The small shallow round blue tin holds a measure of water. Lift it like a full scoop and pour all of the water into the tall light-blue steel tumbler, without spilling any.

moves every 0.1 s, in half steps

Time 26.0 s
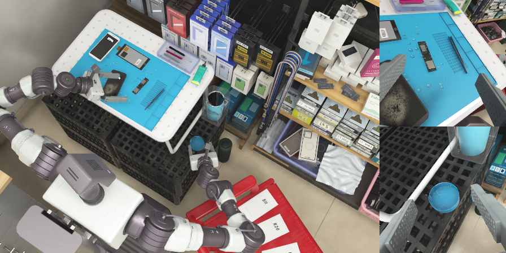C568 R502973419488562578599500516079e541912311 L425909457580556522533489406104e310879423

R508470475
R504486486
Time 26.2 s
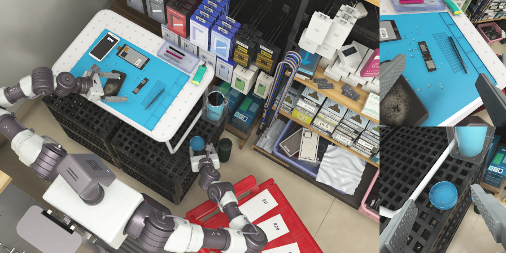C568 R502971417488562578599500516079e542909308 L425909457580556522533489406104e310879423

R501494494
hold
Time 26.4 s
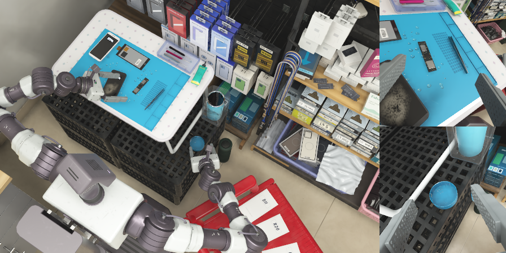C568 R502971417487562578599500516079e543909308 L425909457580556522533489406104e310879423

hold
hold
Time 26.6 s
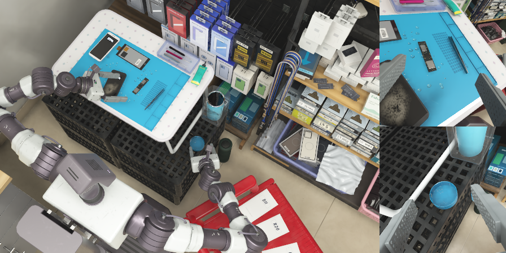C568 R502971417487562578599500516079e543909308 L425909457580556522533489406104e310879423

hold
hold
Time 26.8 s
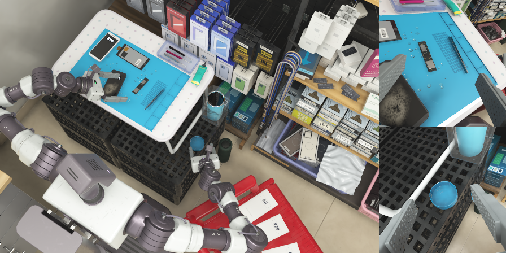C568 R502971417487562578599500516079e543909308 L425909457580556522533489406104e310879423

R499498498
hold
